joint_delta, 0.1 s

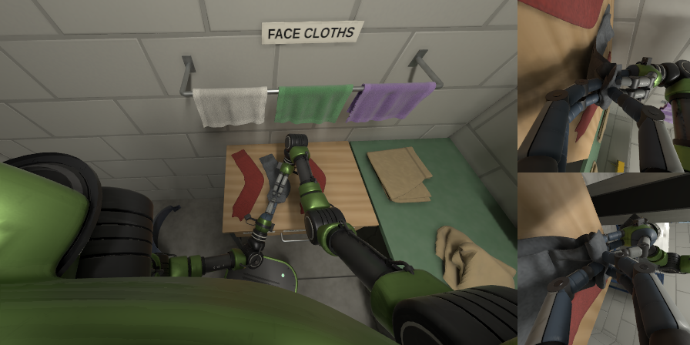R joints -22 28 64 12 -109 -144, 439 16 882, -86 17 -48, -47 10 88, 0, tips 0 -8 144, 12 5 147, -12 7 147. L joints -62 -24 90 -130 -71 -50, 396 25 867, 95 -16 -26, 26 -4 97, 10, tips 0 14 145, 12 -11 147, -12 -14 146. Torso joints 648. Base. Head 14 60. Camera 98 17 1637, 48 12 -87, 24 -97 0

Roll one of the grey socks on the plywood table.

Rt500524486i500478487m500478488 L500498505500502498493t500496500i500505500m500504500 B500500500
